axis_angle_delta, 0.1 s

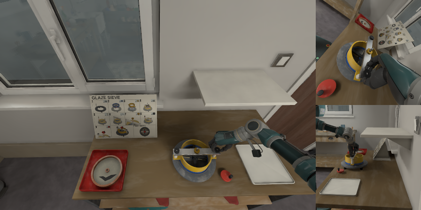R 457 -339 146, 0 0 -100, 24 97 0, 24, tips 15 27 124, 24 66 125, 6 67 125, -10 40 66, -21 39 59. Base. Camera 134 -10 820, 70 -3 -71, -4 -100 0

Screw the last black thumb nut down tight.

position: 0.0 0.0 -0.1; rotation: 0.00 0.00 -1.00 15.0; gripper: 0.6; thumb: 0.3 2.6 -0.9; index: -0.2 -1.3 -0.4; middle: -0.1 -1.2 -0.4; ring: 0.0 0.0 -0.3; little: 0.1 0.0 -0.2
base: 0.0 0.0 0.0
